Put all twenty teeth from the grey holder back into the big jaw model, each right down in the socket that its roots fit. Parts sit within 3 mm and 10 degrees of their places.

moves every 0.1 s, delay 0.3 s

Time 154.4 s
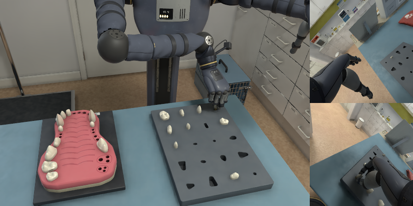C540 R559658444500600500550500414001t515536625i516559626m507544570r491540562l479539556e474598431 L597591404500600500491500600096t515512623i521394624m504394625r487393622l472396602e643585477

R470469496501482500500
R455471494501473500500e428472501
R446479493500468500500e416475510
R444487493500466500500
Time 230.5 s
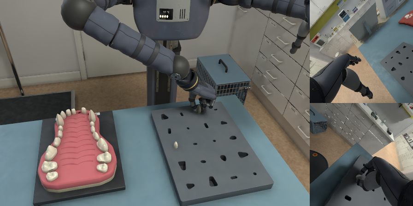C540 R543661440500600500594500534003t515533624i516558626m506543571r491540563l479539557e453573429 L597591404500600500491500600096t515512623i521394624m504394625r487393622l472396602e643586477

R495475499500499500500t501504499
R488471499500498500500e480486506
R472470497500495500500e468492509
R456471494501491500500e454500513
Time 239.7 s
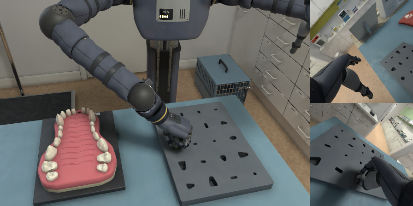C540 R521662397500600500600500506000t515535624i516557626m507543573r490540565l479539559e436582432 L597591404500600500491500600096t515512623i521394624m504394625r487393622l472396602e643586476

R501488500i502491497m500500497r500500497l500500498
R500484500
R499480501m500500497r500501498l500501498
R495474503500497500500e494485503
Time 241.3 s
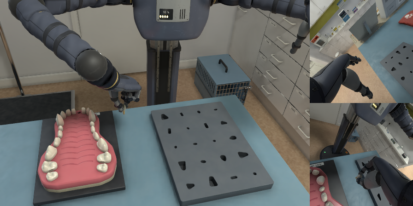C540 R474638415501600499552501585000t515536625i517558626m507544564r490541558l478541552e409575447 L597591404500600500491500600096t515512623i521394624m504394625r487393622l472396602e643586476

R457503517501473501500
R466504514501479502500
R474505510500485502500
R485507505500491501500
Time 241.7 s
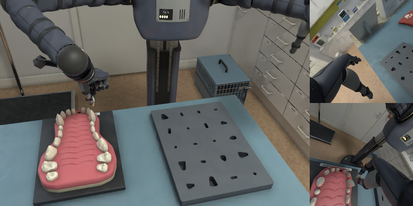C540 R453638422501600500511500599000t515536625i517558626m507544564r490541558l478541552e403575454 L596591404500600500491500600096t515512623i521394624m504394625r487393622l472396602e643586476

R495508502
R499506501t502508497r500501499
hold
hold
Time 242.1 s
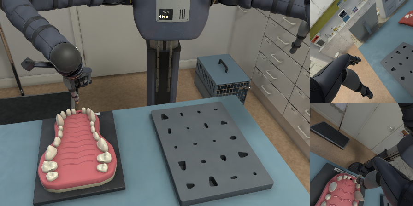C540 R441641427500600500487500599000t515536625i517558626m507544564r490541558l478541552e398576459 L596591404500600500491500600096t515512623i521394624m504394625r487393622l472396602e643586476

R500500500
hold
hold
R501505500
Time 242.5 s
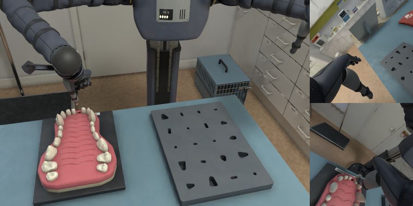C540 R441642427500600500487500599000t516536624i517558626m507544564r490542557l478541552e398577459 L597591404500600500491500600096t515512623i521394624m504394625r487393622l472396602e643586476

R502511500
R501515499e503502496
R500518499500500499500
R500517500
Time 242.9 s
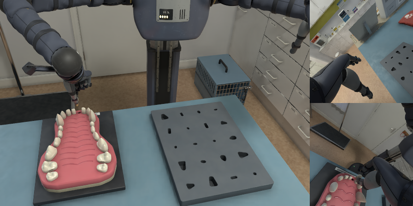C540 R441644427499600500487500599000t516536624i517558626m507544564r490542557l478541552e398578458 L597591404500600500491500600096t515512623i521394624m504394625r487393622l472396602e643586476

R500515501
R500512500
R500510500
R500507500
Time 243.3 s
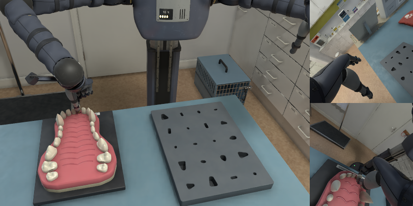C540 R441652427500600500487500599000t516536624i517558626m507544564r490542557l478541552e399580457 L596591404500600500491500600096t515512623i521394624m504394625r487393622l472396602e643586476

R501503500
hold
hold
R500502499
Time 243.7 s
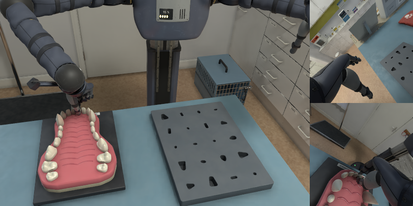C540 R441654427500600500487500599000t516536624i517558626m507544564r490542557l478541552e400581456 L597591404500600500491500600096t515512623i521394624m504394625r487393622l472396602e643586476

hold
Rt501506499i500494498
Rt500502500i500498500
R500501500t500499500i500501500
R500500500t500498500i500502500
R500498500t500497500i500504500
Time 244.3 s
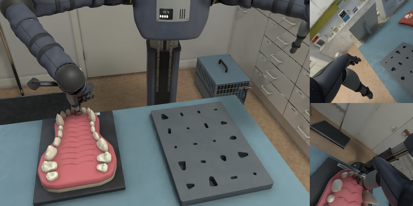C540 R441654427500600500487500599001t516535625i516558626m507544564r490542557l478541552e400581456 L597591404500600500491500600096t515512623i521394624m504394625r487393622l472396602e643586476

R500491500t500496500i500505500
R500483500t500495500i499506500m500499504r500499504l501498502
R501474501m500500504l501498503e499488502
R503466503m500500503l500499505
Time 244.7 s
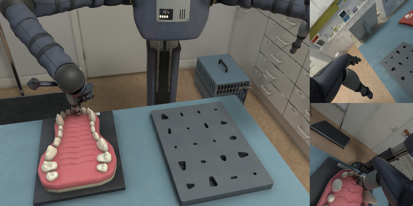C540 R441654427500600500487500599006t516532625i516561626m507544564r490542557l478541552e399580457 L597591404500600500491500600096t515512623i521394624m504394625r487393622l472396602e643586476

R506455509m500500502r500500502l500500504
R511449516t499499500m500500502r500500502l500500503
R517460525m500500502r500500502
R522478531m500500502r500500502l500500502e498491505
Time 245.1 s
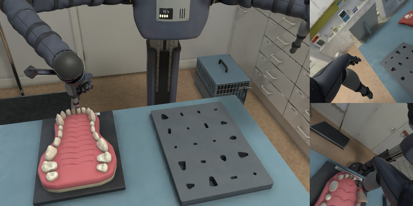C540 R442640428500600500487500599012t516528625i516566626m507544568r490541561l478539556e398575459 L597591404500600500491500600096t515512623i521394624m504394625r487393622l472396602e643585477

R521492529m499500502r500500502e500494502
R517501523m499500502l501500501e501498500
R511505515m500500502r500499501
R506505509m500500502r500499501
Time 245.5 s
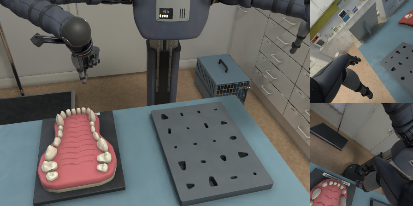C540 R449626437500600499487501599013t515528625i515566626m507544570r490541564l478539559e396571462 L597591404500600500491500600096t515512623i521394624m504394625r487393622l472396602e643585477

R503503504m500500502
hold
hold
hold
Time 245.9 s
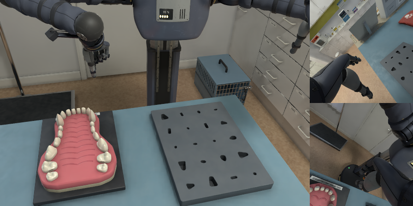C540 R454627445500600500487500599013t515528625i515566626m506544573r490540566l479539560e396571462 L597591404500600500491500600096t515512623i521394624m504394625r487393622l472396602e643586476

hold
R500500501
hold
hold
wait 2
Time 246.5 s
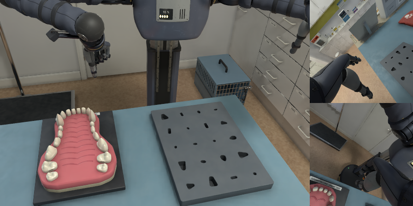C540 R454627445500600500487500599013t515528625i515566626m506544574r490540566l479539560e396571462 L596591404500600500491500600096t515512623i521394624m504394625r487393622l472396602e643586476

hold
hold
hold
hold
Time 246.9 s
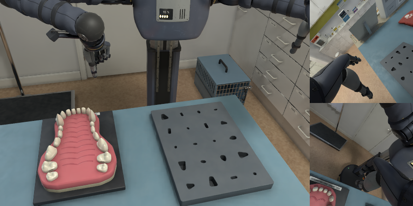C540 R454627445500600500487500599013t515528625i515566626m506544574r490540566l479539560e396571462 L597591404500600500491500600096t515512623i521394624m504394625r487393622l472396602e643586476

hold
hold
hold
hold
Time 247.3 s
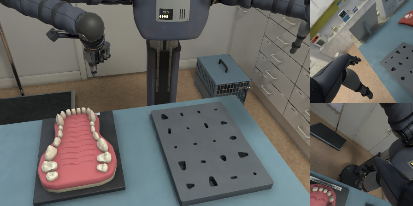C540 R454627445500600500487500599013t515528625i515566626m506544574r490540566l479539560e396571462 L597591404500600500491500600096t515512623i521394624m504394625r487393622l472396602e643586476

done
